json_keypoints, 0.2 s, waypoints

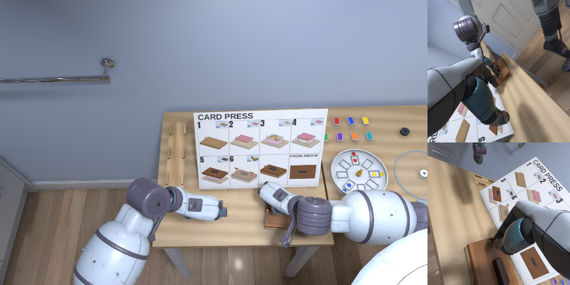R 456 -22 877, 15 -9 -99, 88 47 9, 0, tips 22 48 153, 25 66 155, 9 56 79. L 451 189 977, 33 -13 -94, 31 95 -2, 48, tips 21 -11 153, 22 -105 155, 9 -54 93. Base. Camera 86 199 1991, 50 -7 -87, -21 -98 -4
{"right": {"points": [437.7, -11.7, 995.5, 446.8, -26.9, 876.4, 464.3, -17.5, 878.2], "thumb": [22.3, 47.8, 153.1], "index": [25.2, 65.9, 155.1], "middle": [8.7, 55.7, 79.2]}, "left": {"points": [411.5, 204.8, 1089.1, 461.3, 221.5, 976.0, 440.3, 156.9, 977.6], "thumb": [21.2, -11.1, 153.2], "index": [21.6, -104.6, 154.6], "middle": [8.6, -54.2, 92.8]}, "base": [0.0, 0.0, 0.000]}

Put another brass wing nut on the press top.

{"right": {"points": [437.1, -12.5, 992.8, 447.6, -27.7, 873.8, 465.1, -18.3, 875.8], "thumb": [24.0, 52.7, 151.7], "index": [25.9, 60.6, 153.4], "middle": [8.8, 54.8, 79.8]}, "left": {"points": [412.1, 204.1, 1089.5, 461.2, 221.3, 976.2, 440.2, 156.8, 977.6], "thumb": [21.3, -10.4, 153.2], "index": [21.6, -104.8, 154.6], "middle": [8.6, -54.0, 92.2]}, "base": [-0.3, 0.1, 0.000]}
